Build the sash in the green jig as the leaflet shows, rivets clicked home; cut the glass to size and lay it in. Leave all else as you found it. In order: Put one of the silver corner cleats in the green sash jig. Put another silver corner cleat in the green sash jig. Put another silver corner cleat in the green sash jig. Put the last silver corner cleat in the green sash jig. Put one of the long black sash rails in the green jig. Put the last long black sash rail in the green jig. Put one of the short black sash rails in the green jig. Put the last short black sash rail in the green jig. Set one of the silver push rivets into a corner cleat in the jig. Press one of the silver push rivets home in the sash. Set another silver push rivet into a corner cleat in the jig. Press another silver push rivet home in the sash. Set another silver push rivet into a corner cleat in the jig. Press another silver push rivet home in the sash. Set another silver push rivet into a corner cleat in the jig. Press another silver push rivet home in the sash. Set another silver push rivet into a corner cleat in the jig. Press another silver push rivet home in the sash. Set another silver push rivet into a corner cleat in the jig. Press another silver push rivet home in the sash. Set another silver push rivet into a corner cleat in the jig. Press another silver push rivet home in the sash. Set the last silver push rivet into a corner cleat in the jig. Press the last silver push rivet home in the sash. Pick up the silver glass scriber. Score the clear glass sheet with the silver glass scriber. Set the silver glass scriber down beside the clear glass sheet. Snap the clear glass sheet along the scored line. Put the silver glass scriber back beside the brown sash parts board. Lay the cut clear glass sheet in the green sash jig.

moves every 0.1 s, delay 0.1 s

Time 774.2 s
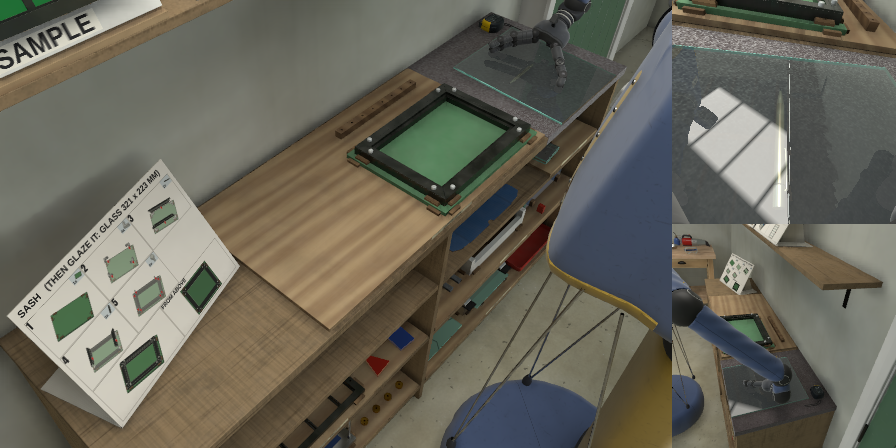C546 R642769671435546439428491569152t500380656i515619660m485619660e719651631

R501516498496500497500t500502501
R502517498
R499500500501500501500t500503503
R499500500500500500500
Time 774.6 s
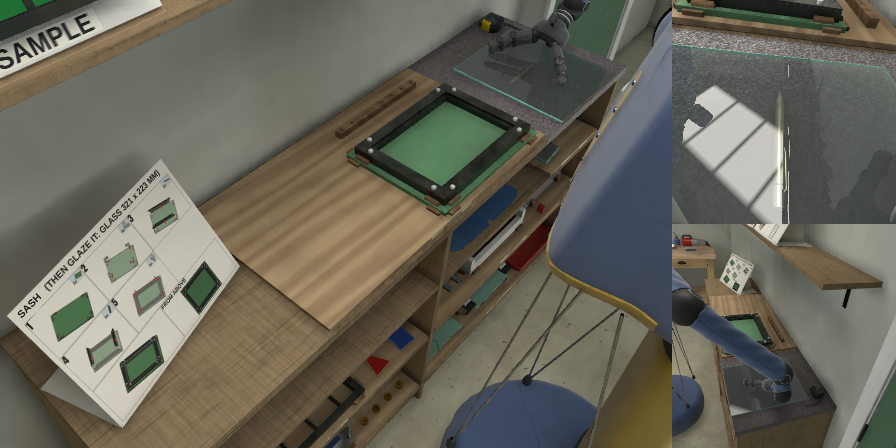C546 R641769671436547439429493570152t500379654i515619660m485618660e718652631

Rt500503503
hold
hold
R499518496497499499500m500501499
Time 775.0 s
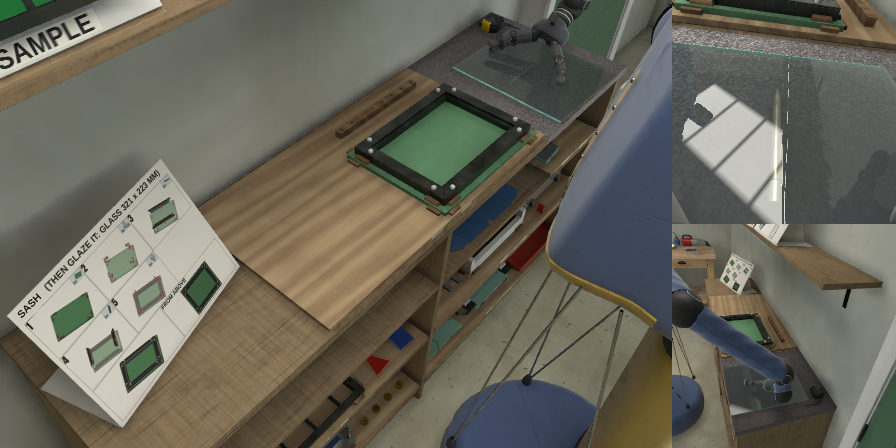C546 R641769672436547439429493570152t500380656i515619660m485617661e720650631

R499531497495499499500t500503502m500501499
R500500499500500500500i500499500
R500501501501500500500t500504504
Rt500502502
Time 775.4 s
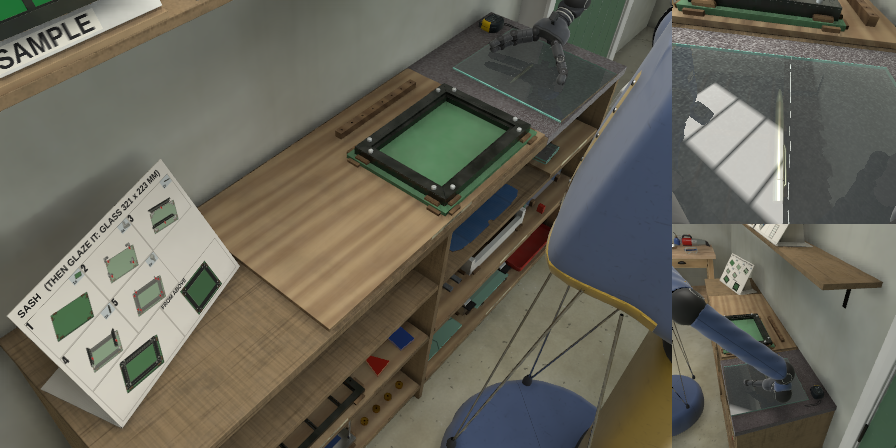C546 R642769673436547440429493570152t500382657i515618661m485617661e717652631

Rt500500501m500502499
Rt500501501
Rt500501501
R499496496t500501500m500502499
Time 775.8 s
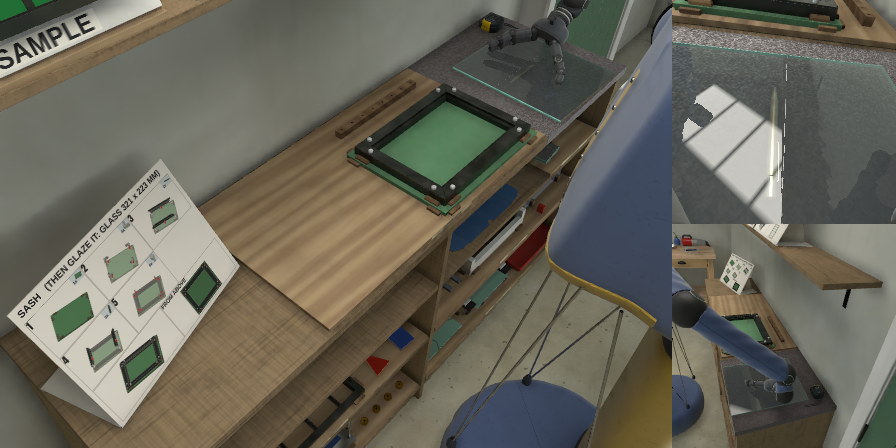C546 R641769673436547439429493570152t500381657i515618660m485618660e718651631

R499486497
R498482499503500495500
R496484502509499488500m500499501
R494488505515499482500t500499500
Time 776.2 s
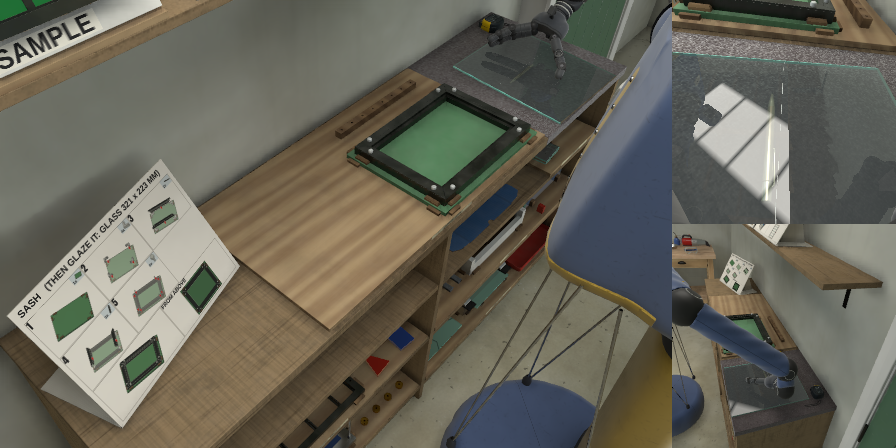C546 R640765674439552441429495570152t500382657i515618660m485620659e720648631

R491493508519499478500
R491497509520499476500m500499500
R490498510521499475500
R490498511521499475500
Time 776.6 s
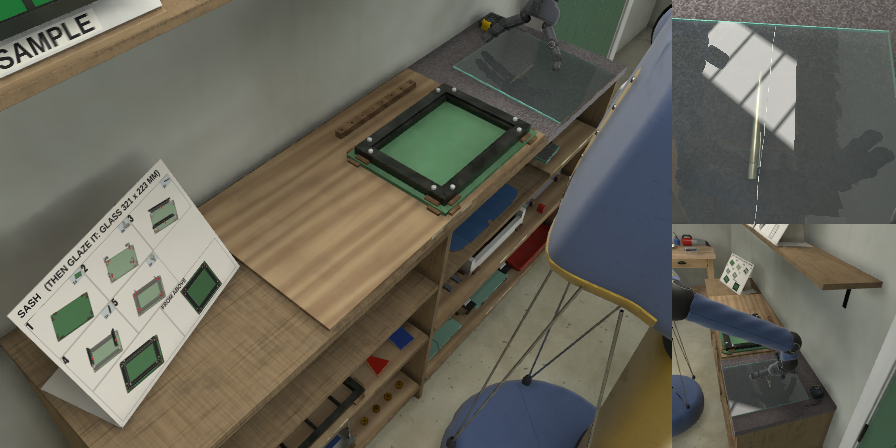C546 R637764679466586462427501568152t500381657i515618660m485618660e725641629

R490498510521498475500
R490501508519498478500
R491505506516499482500e472503512
R495511503511499487500
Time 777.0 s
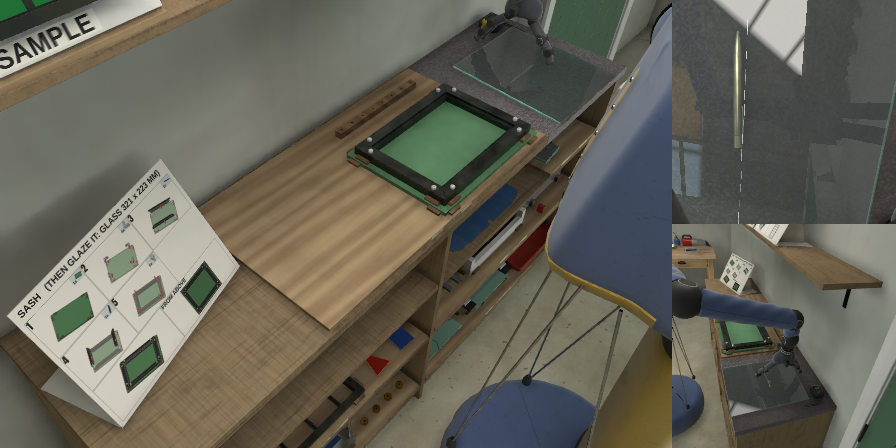C546 R634765684497599487427506568152t500381657i515618660m485617661e717641632

R498516500
R502515496502500498500
R506506493
R508500491
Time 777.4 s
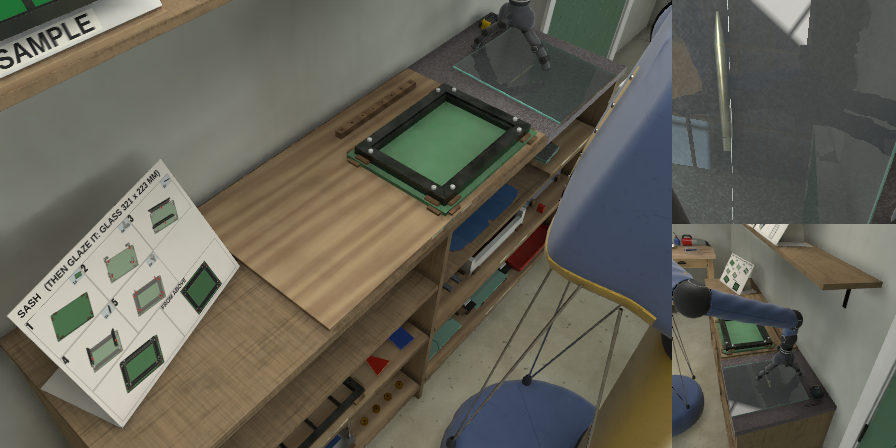C546 R635771683503600492427508568152t500381657i515618660m485617661e715643633

R509499490
R513500486
R519500482
R523500480
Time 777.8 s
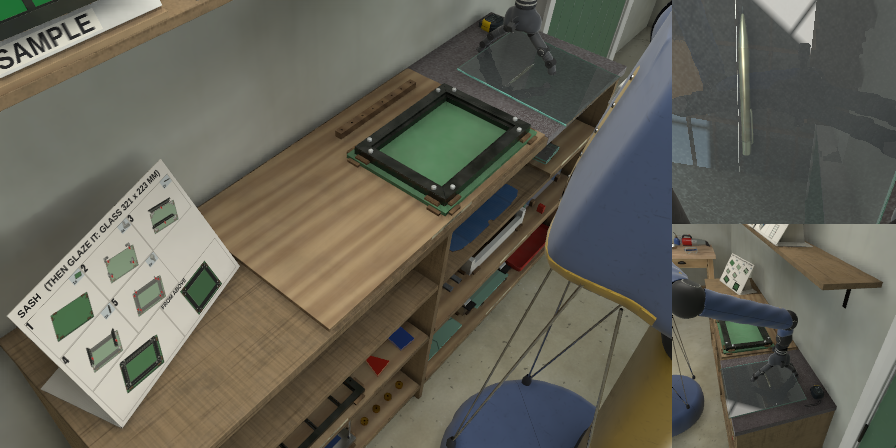C546 R639771679503600492427507568152t500381657i515618660m485618660e719642632

R523499479
R523499478
R523500478
R522500479
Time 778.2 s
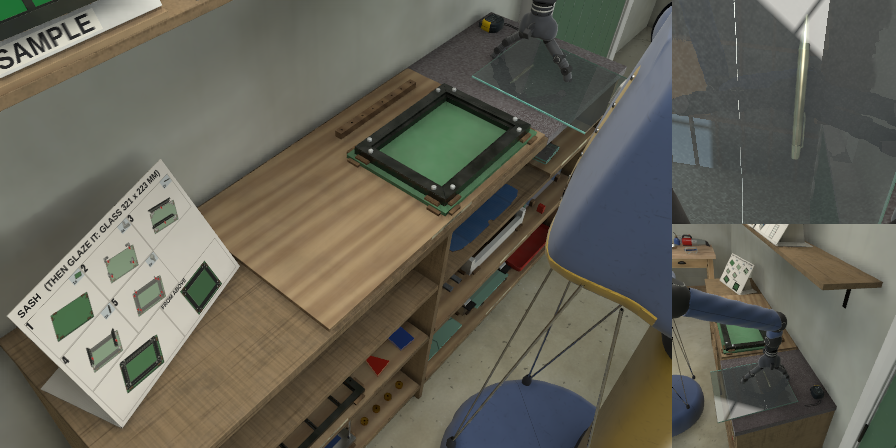C546 R649772670503600492427507568152t500381657i515618660m485618660e729639627

R523500479
R523500478e519496488
R523500478e519497488
R520499482e515498491
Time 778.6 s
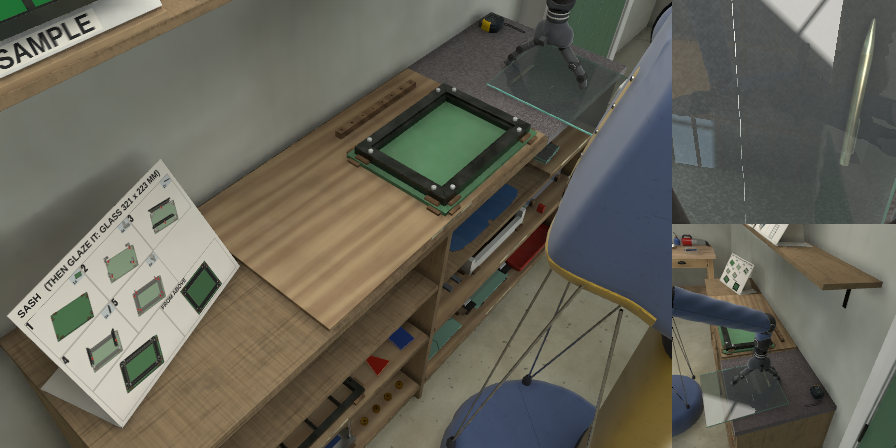C546 R659772661502600493427507568152t500381657i515618660m485619660e740636620

R516499486e509498494
R509500491
R504499494m500498501
R502499497
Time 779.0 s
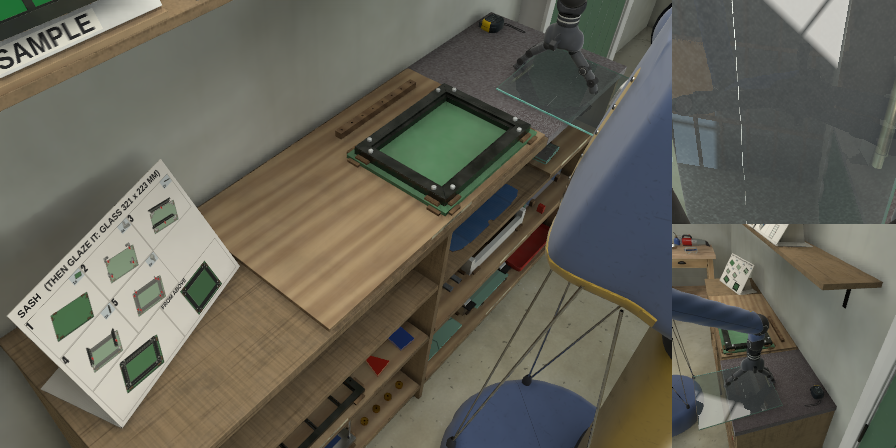C546 R663772657502600492427507568152t500381657i515618660m485619660e744635618

hold
Rm500498501
R501494499
R499486501
R498479501
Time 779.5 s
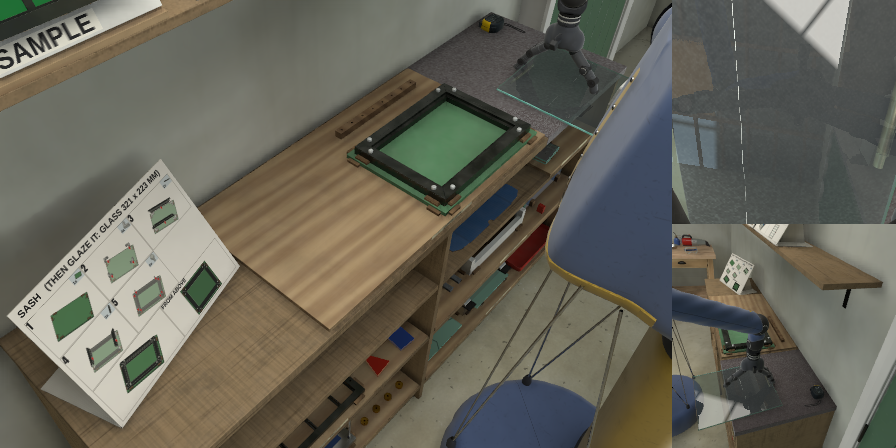C546 R663771658502600492427507568152t500381657i515618660m485618660e744634617

R499474500
R499476499m500501499
R499482498m500502499
R499490499
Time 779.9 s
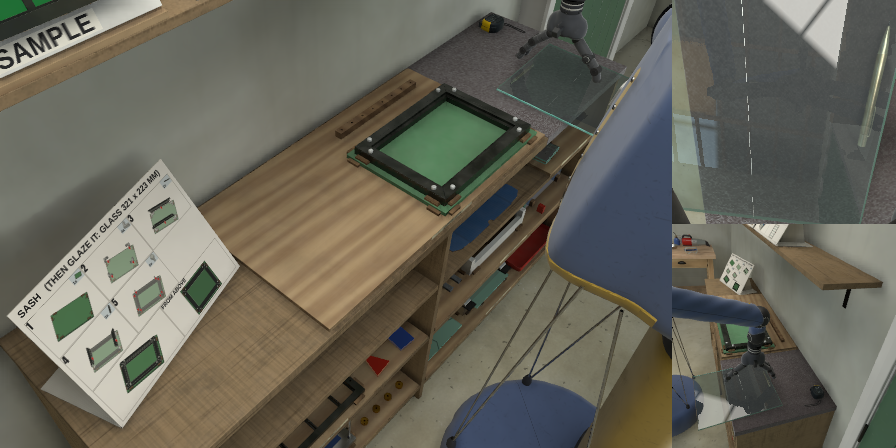C546 R662761658502600492427507568152t500381657i515618660m485616661e747633616

hold
hold
hold
R501498498
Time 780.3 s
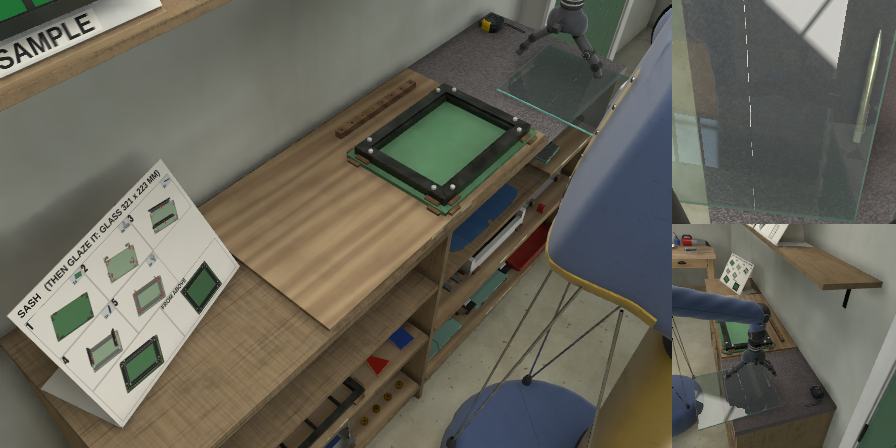C546 R662760658502600492427507568152t500381657i515618660m485619660e747633616

hold
hold
R500498500
hold
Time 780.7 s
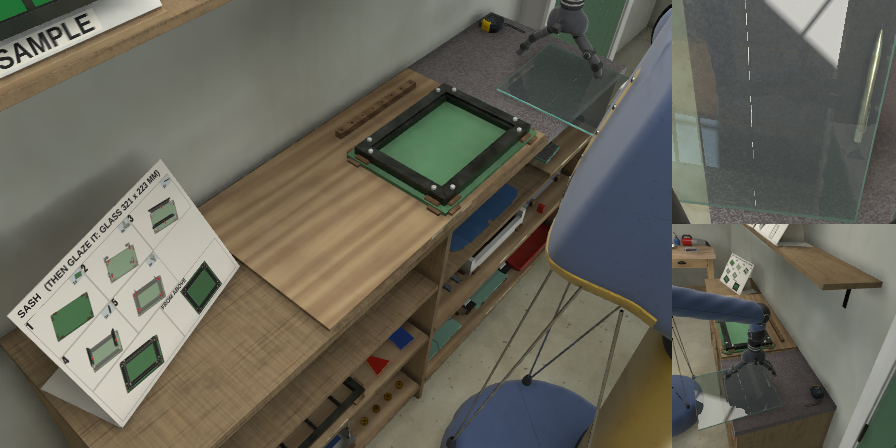C546 R662760658502600492427507568152t500381657i515618660m485619660e747633616

hold
R500498498
Rt500502501i500499501m500498502
Rt500508507i500492507m500491507
Rt500517514i500482513m500481513
Rt500524517i500476515m500476515
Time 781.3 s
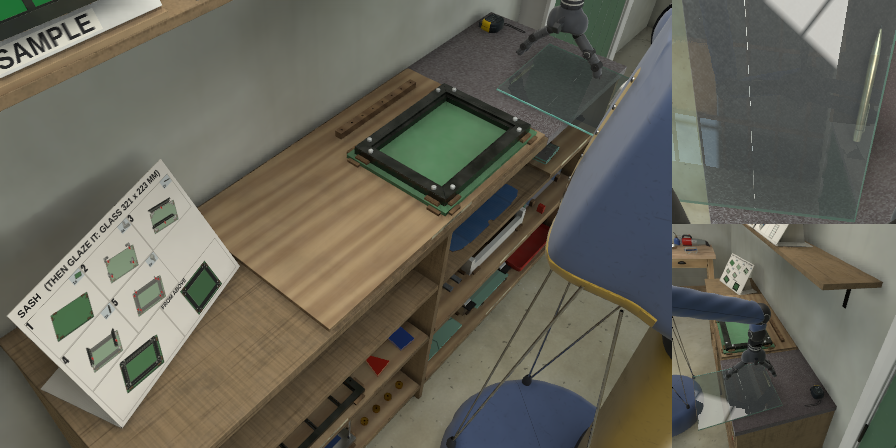C546 R662760658502600492427507568152t500386661i515614664m485614664e747633616

Ri500480511m500480511
Ri500488506m500488506
hold
hold
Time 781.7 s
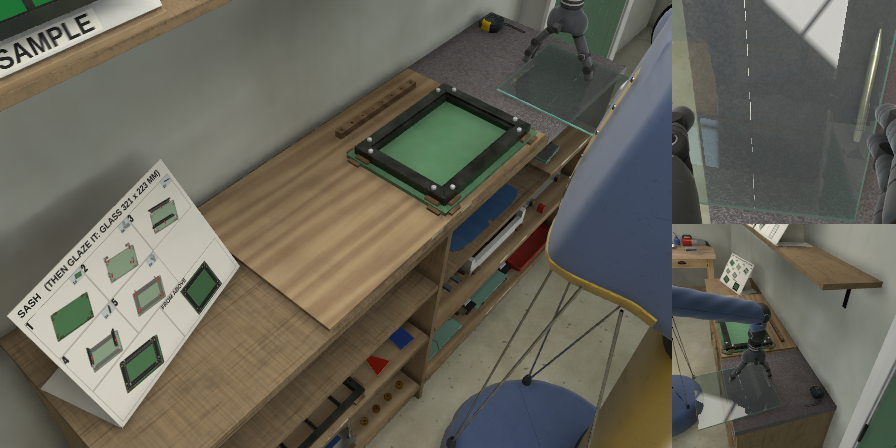C546 R662760658502600492427507568152t500407676i515592677m485591677e747633616

R500498500500498500500t500501501i500498501m500498501
R500497505499491500500t500509500i500490500m500489500
R499497512499482501500t500512500i500487500m500487500
R499496520499471501500t500511500i500489500m500489500
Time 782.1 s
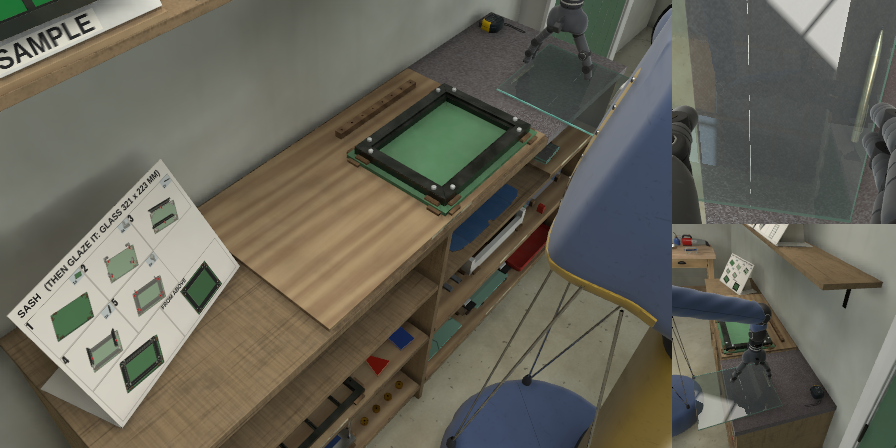C546 R662759660503600491421508561148t500413677i515584679m485583678e745633617

R499495525498464501500t500509500i500489500m500489500
R500496527497461501500t500507500i500489500m500488500
R499496527497461501500t500506500i500489500m500488500
R500495526497461501500t500506500i500489500m500488500
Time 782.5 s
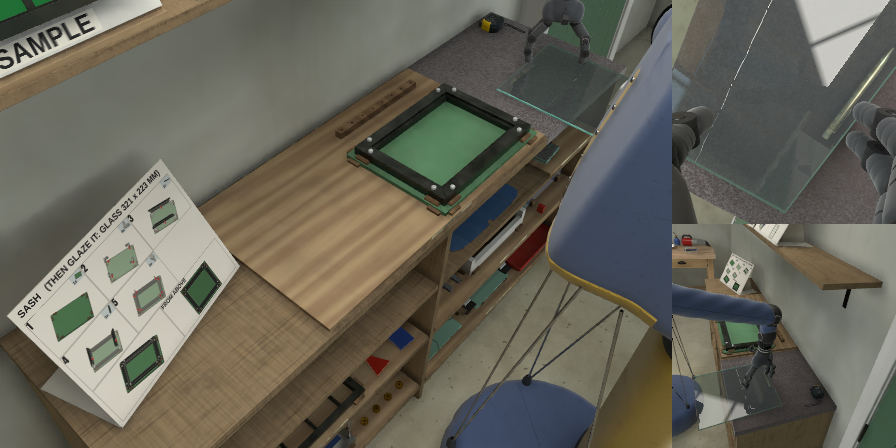C546 R662758672506599489401507510121t500425677i515569678m485568678e738635622

R499494527497460502500t500507500i500489500m500488500
R500495527497460502500t500508499i500489500m500488500
R499495525497463501500t500509499i500488500m500488500
R500496519498472501500t500509499i500488499m500488496
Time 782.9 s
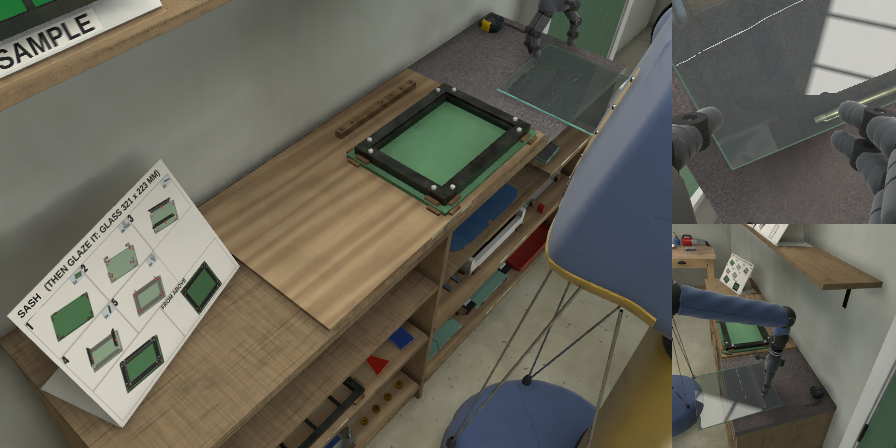C546 R662757684509599488413502451098t500434677i515556678m485554678e730638627

R500497512499482501500t500509500i500488494m500488491
R500497508499486500500t500510500i500488488m500487484
R500497507499487500500t500510500i500487484m500488486e488502506
R500497508499487500500t500511496i500489488m500496493e488500507
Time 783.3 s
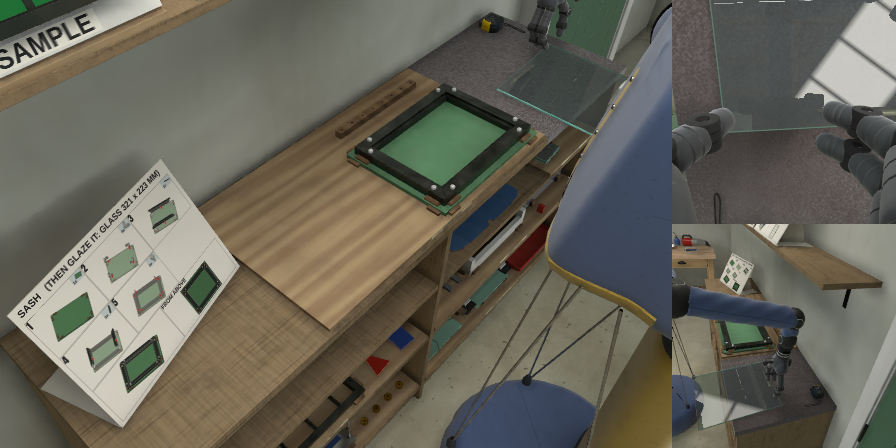C546 R662756690511599487431498428069t500446676i515539669m485537665e726639629

R499497509499486501500t500512489i500497494m500497497
R499496511499484501500t500512485i500498498m500498499
R501496511498483501500t500512487m500497499
R500497512498482501500t500507497i500496499m500499499
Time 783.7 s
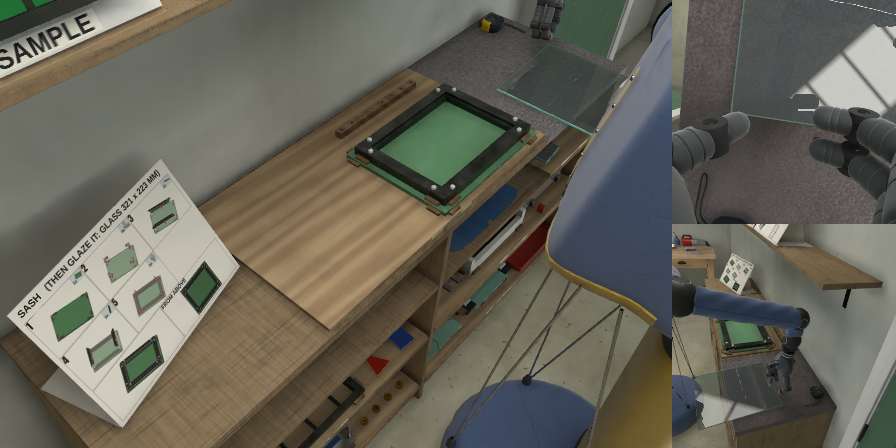C546 R662755695512599488449495414048t500462664i515532660m485532660e722639631

R500497512498481501500t500495505i500499500m500499500
R500495517496475501500t500498500e475492511
R499494523495467502500t500502495
R499493530494458503500
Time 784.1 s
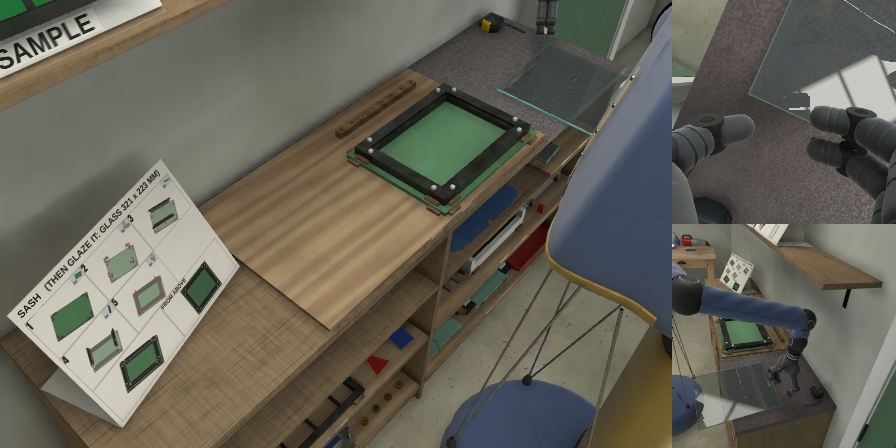C546 R662755702513598486478489403045t500463663i515530660m485531660e714638634

R499495529493459503500t500502498i500498499m500497499e456486515
R500496526493462503500t500502500i500500499m500500499e453483514
R500492530493458504500i500501500m500501500e449485514
R500492526494464503500i500501501
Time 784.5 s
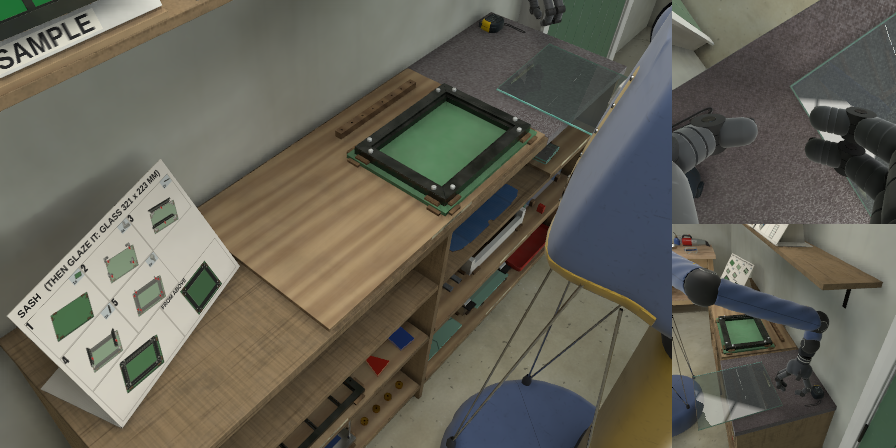C546 R662754713516598484531480407040t500467659i515530659m485529660e702633638

R500496518496472502500m500500501
R500497512497480502500
R500497507498487501500
R501498502500493500500
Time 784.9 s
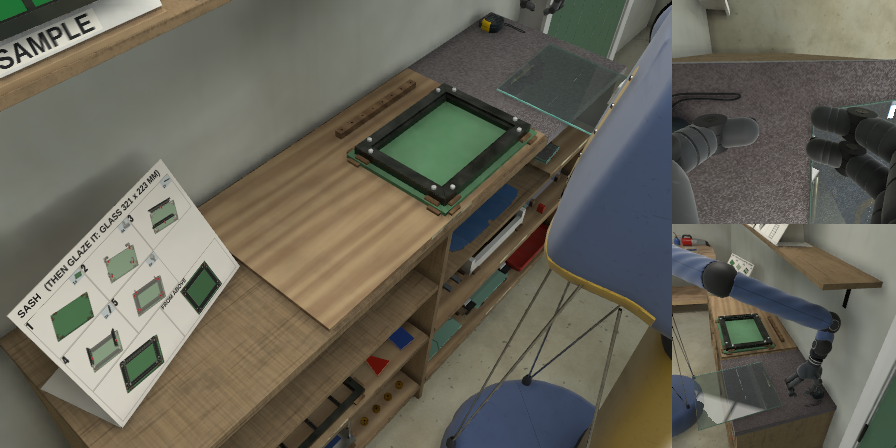C546 R662752723518597484569476432041t500468659i515531660m485530660e688631641

R500498499
hold
hold
hold
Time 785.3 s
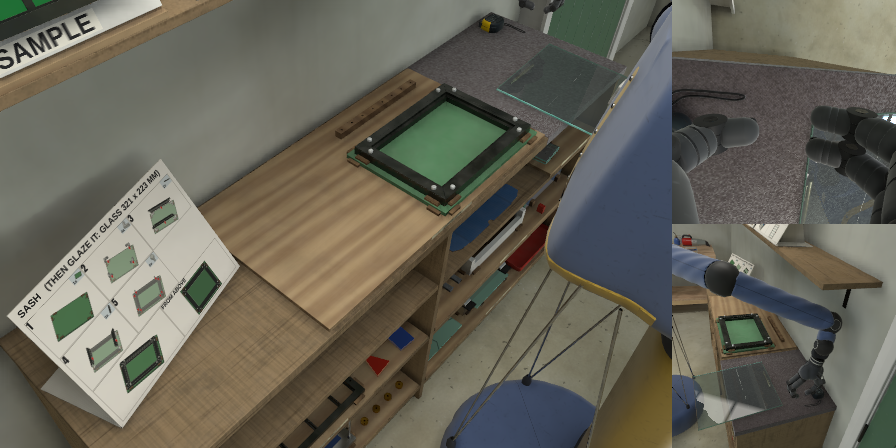C546 R662752724518597485573476436040t500468659i515531660m485530660e686631642

B497504500
B491514500
B483526501
B476536501
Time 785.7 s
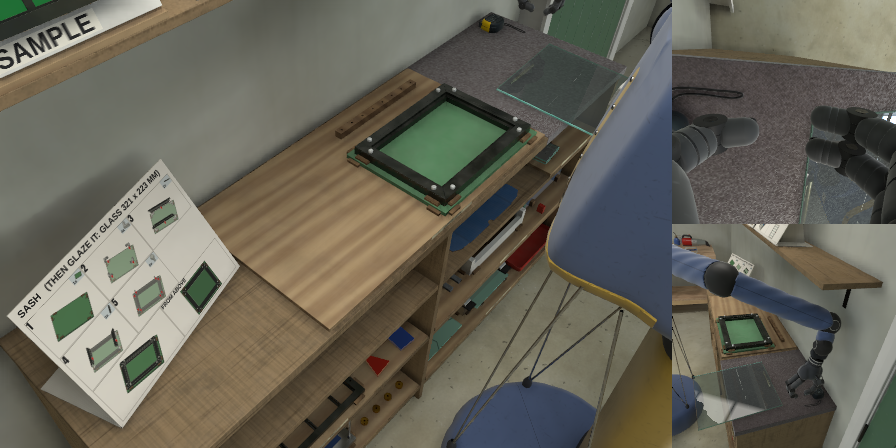C546 R662754722519597484573476436040t500468659i515531660m485530660e687631638

B472543500
B470548500
B469548500
R499503501499500500500 B472542501
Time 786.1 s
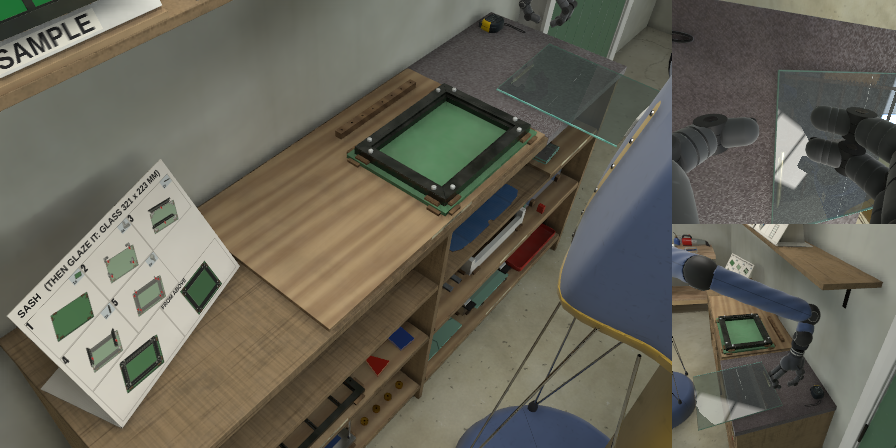C546 R661751698518597485573477436040t500468659i515531660m485530660e688630616

B477534501
B484524501
B492512500
hold
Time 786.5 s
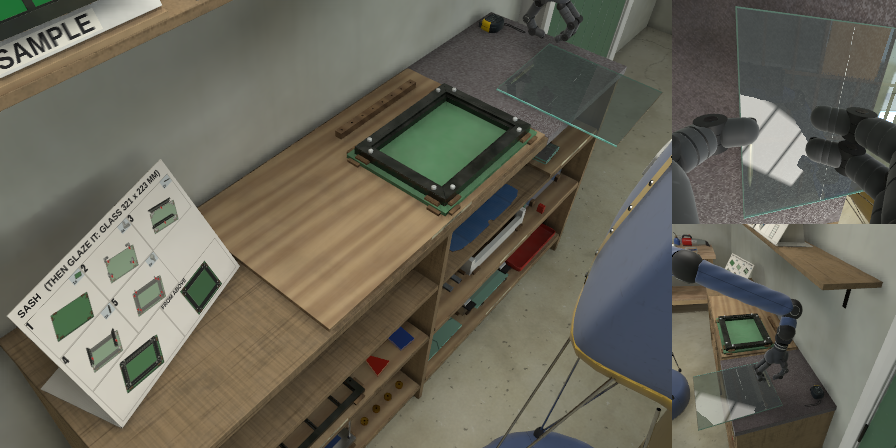C546 R660752680518597485574476437040t500468659i515531660m485530660e684632598

hold
hold
hold
hold
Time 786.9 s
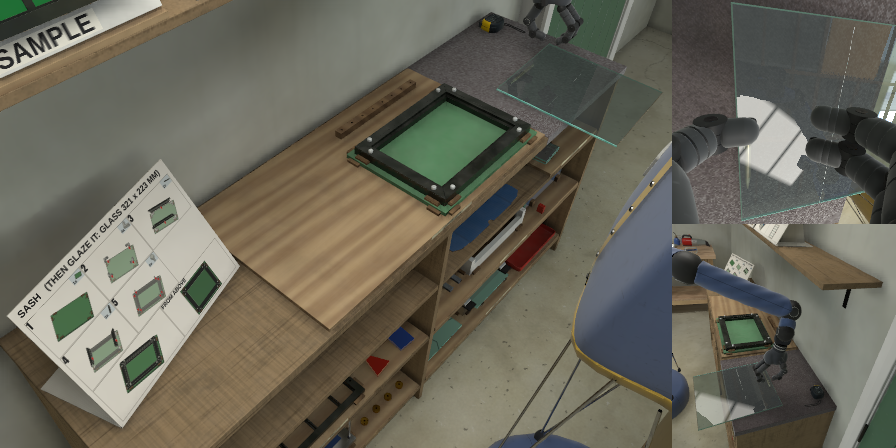C546 R661753681518597484573476437040t500468659i515531660m485530660e686631598

hold
hold
hold
R497507501
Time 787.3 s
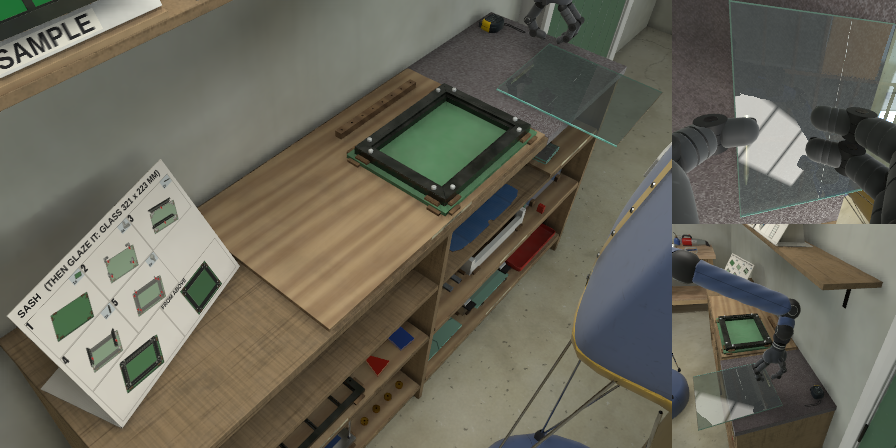C546 R661752680518597485574476437040t500468659i515531660m485530660e686631598

R495515503
R493520504
R492522504
R492523505
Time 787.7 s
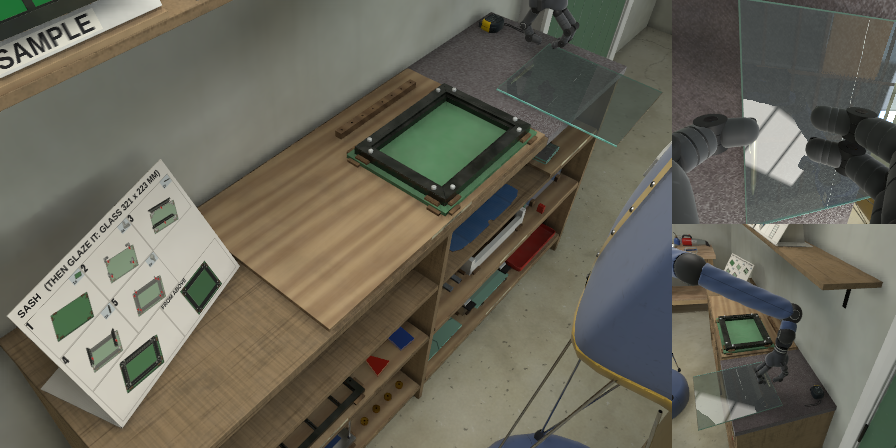C546 R658760682518597484573476437040t500468659i515531660m485530660e676637599

R493522505
R496518502
R498514499
R500509497
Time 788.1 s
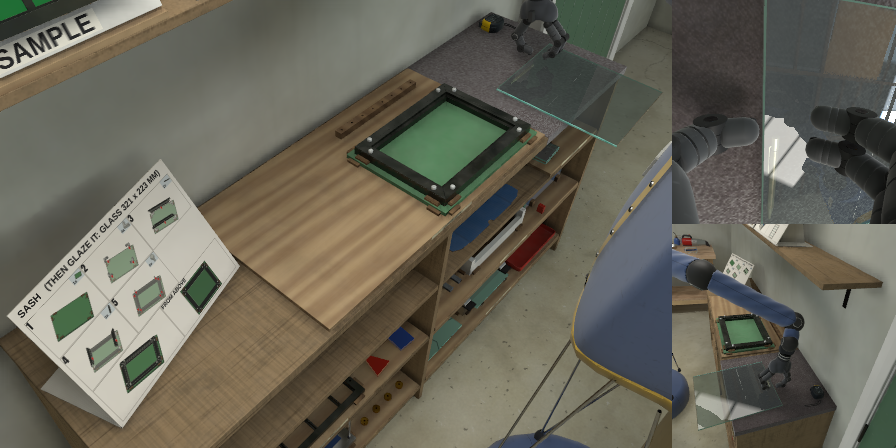C546 R656769685518597484573476437040t500468659i515531660m485530660e668643599

R501505497
R502501498500500500500
R501499498
R500498497
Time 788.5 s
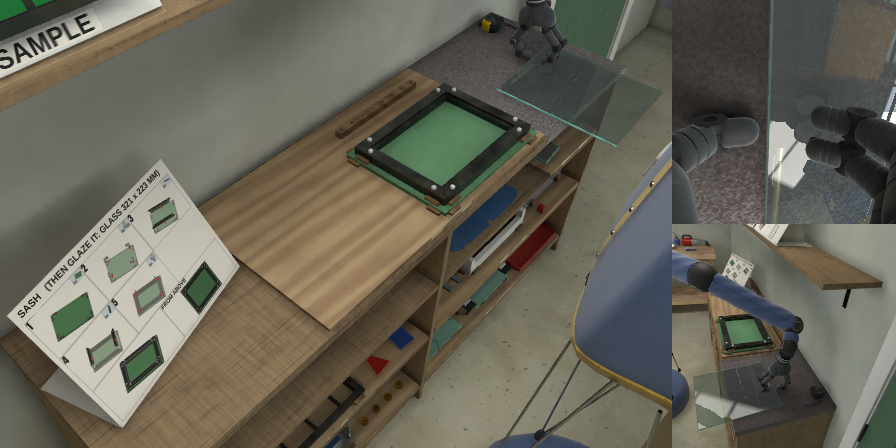C546 R656773685519597484574476437040t500468659i515531660m485530660e666646599

hold
hold
hold
R501497496
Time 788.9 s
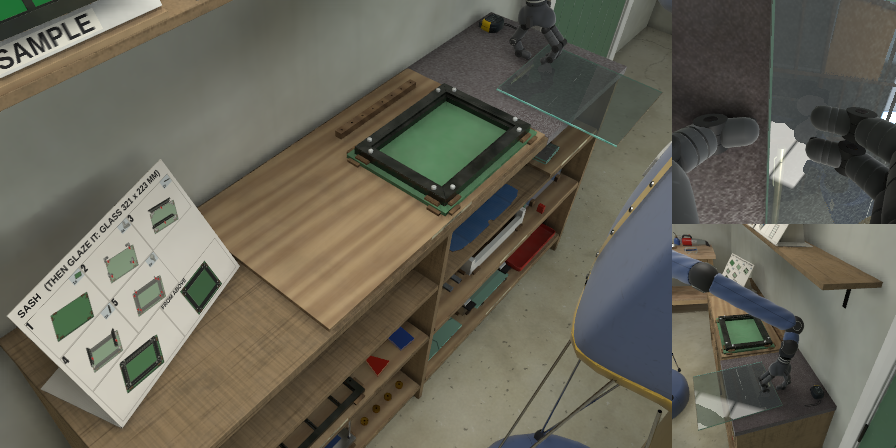C546 R656773685519597484574476437040t500468659i515531660m485530660e666646599

R501497495
hold
hold
hold
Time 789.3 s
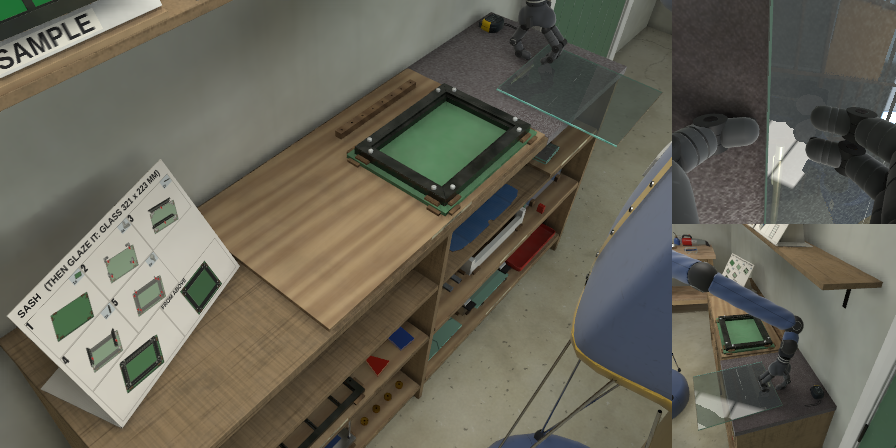C546 R656772685519597484574476437040t500468659i515531660m485530660e667645599

R505498494
R508498491
R509498491
R507498492
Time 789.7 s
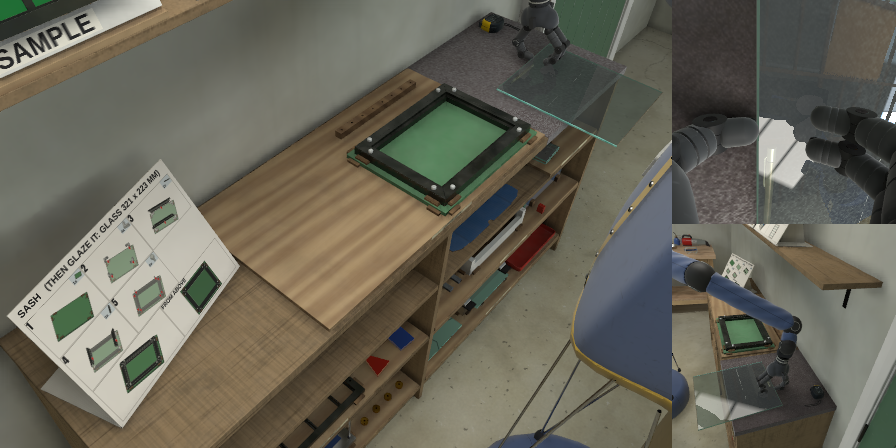C546 R657773683519597484574476437041t500467659i515531660m485530660e671644599

R506500493500500500500t500502499
R504502494t500503499
R505501494t500504499
R506500493
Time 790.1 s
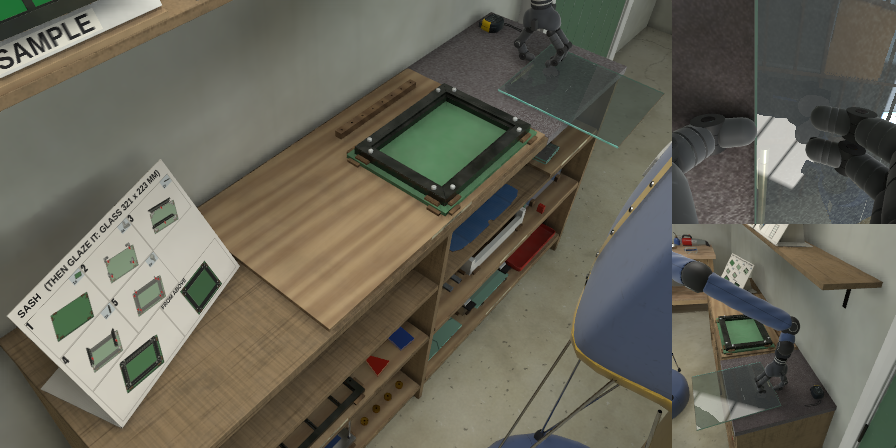C546 R659773682518597484574476437042t500466658i515531660m485530660e674643599

R508499492t500504500
R509499491
R509499491t500505500
R509498491
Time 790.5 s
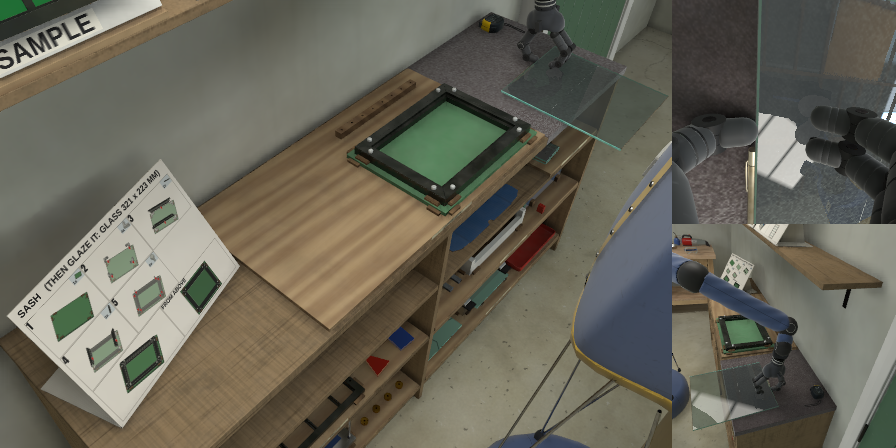C546 R661773680518597485574476437041t500467659i515531660m485530660e680642598

R509498491
R508499491t500505499
R505499493
hold
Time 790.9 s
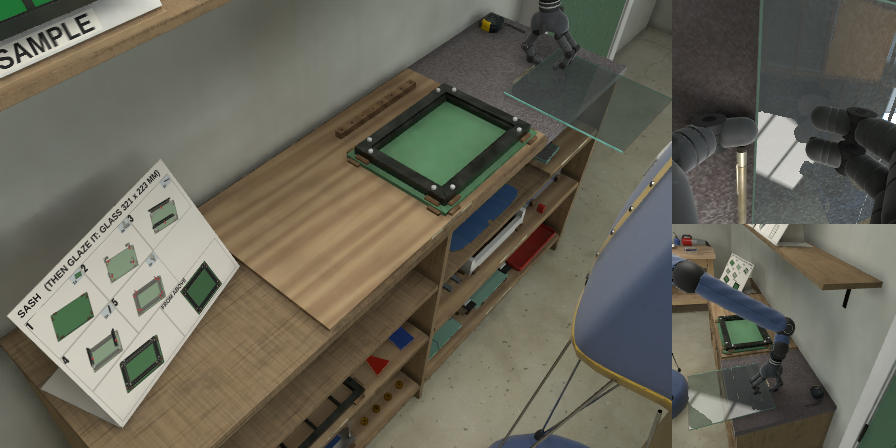C546 R663773678518597485574476437041t500467659i515531660m485530660e684641598

Rt500505499
hold
R501497497t500503499i500495500m500495500
R499490498t500501500
R493483497i500495500m500495500
